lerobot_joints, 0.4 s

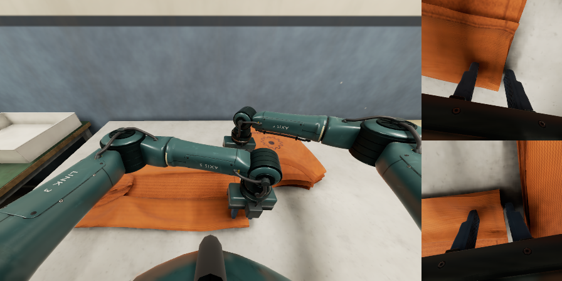R joints 88 26 -97 83 -88 79 -124, 515 -98 822, -1 7 -100, 1 -100 -7, 40. L joints 81 -4 -92 98 -98 94 103, 310 -93 823, 1 8 -100, 0 -100 -8, 39. Torso joints 309. Base. Head 0 38. Camera 116 0 1250, 79 0 -61, 0 -100 0
{"right_j1.pos": 88.0, "right_j2.pos": 26.3, "right_j3.pos": -97.0, "right_j4.pos": 82.8, "right_j5.pos": -88.4, "right_j6.pos": 78.9, "right_j7.pos": -124.4, "right_grip.pos": 37, "left_j1.pos": 81.3, "left_j2.pos": -3.8, "left_j3.pos": -92.5, "left_j4.pos": 98.4, "left_j5.pos": -98.2, "left_j6.pos": 93.7, "left_j7.pos": 102.5, "left_grip.pos": 36, "t1.pos": 309.2, "forward.pos": 0.0, "left.pos": 0.0, "turn_left.pos": 0.0, "pan.pos": -0.1, "tilt.pos": 37.9}

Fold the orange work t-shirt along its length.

{"right_j1.pos": 87.6, "right_j2.pos": 26.3, "right_j3.pos": -97.2, "right_j4.pos": 82.7, "right_j5.pos": -88.6, "right_j6.pos": 78.6, "right_j7.pos": -124.3, "right_grip.pos": 37, "left_j1.pos": 81.1, "left_j2.pos": -3.8, "left_j3.pos": -92.7, "left_j4.pos": 98.3, "left_j5.pos": -98.5, "left_j6.pos": 93.4, "left_j7.pos": 102.5, "left_grip.pos": 36, "t1.pos": 309.2, "forward.pos": 0.0, "left.pos": -0.1, "turn_left.pos": 0.0, "pan.pos": -0.1, "tilt.pos": 37.9}
